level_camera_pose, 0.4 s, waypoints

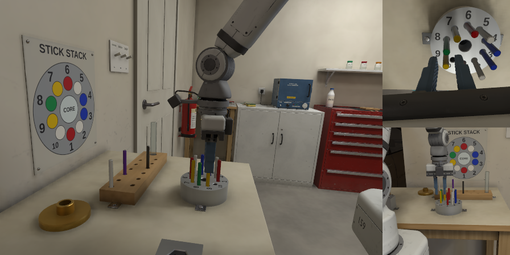R 51 191 514, 0 100 0, 3 0 100, 24. Camera 283, 1 20 98, 100 -5 0
R513548379500600500503500600024

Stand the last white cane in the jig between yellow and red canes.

R504537378500600500492500600024
